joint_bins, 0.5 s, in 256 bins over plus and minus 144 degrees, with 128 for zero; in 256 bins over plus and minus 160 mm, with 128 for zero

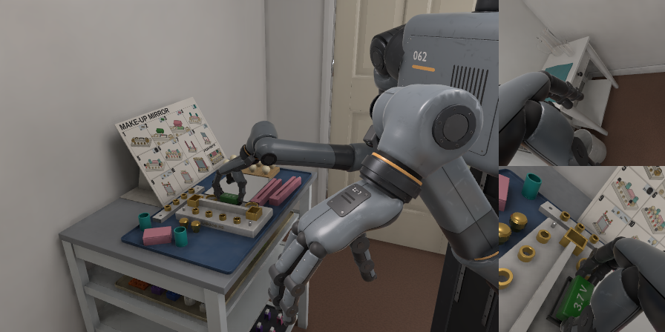R joints -17 12 10 115 -5 -67 36, 426 -453 839, 4 2 -100, 75 -67 2, 52, tips 17 13 123, 27 81 125, 6 81 124, -14 43 56. L joints 5 0 -12 140 -7 -108 9, 453 204 1042, 0 0 -100, -100 0 0, 96, tips 17 13 122, 29 -106 123, 6 -107 125, -18 -107 121. Torso joints 712. Camera 627 522 1346, -24 -89 -38, -96 28 -4

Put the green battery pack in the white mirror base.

127 129 127 128 128 128 130 98 128 129 128 128 127 128 128 127 128 128 128 128 128 128 128 128 128 128 128 255 128 128 128 128 128 128 128 128 128 128 128 128 128
